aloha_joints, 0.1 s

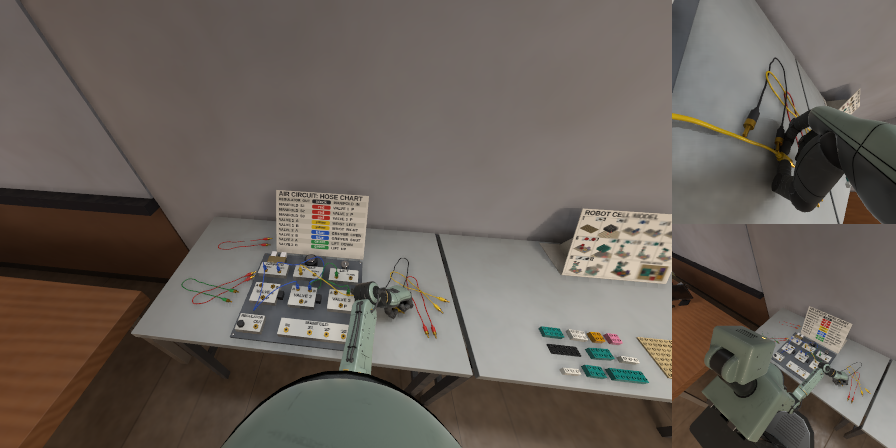R joints 10 6 89 -41 -72 31, 544 -223 1, -23 -33 -91, 72 -69 6, 0, tips 23 42 126, 30 68 128, 8 52 85, -14 49 76. Torso joints 755. Base. Head 3 44. Camera 110 4 890, 72 4 -69, 5 -100 0
[0.179, 0.107, 1.547, -0.715, -1.259, 0.539, 0.00, 0.023, 0.042, 0.126, 0.030, 0.068, 0.128, 0.008, 0.052, 0.085, -0.014, 0.049, 0.076, 0.755, 0.000, 0.000, 0.000, 0.053, 0.769]

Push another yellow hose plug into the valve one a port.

[0.178, 0.105, 1.564, -0.707, -1.278, 0.520, 0.00, 0.025, 0.057, 0.119, 0.028, 0.053, 0.120, 0.008, 0.052, 0.082, -0.014, 0.049, 0.073, 0.755, 0.000, 0.000, 0.000, 0.053, 0.770]
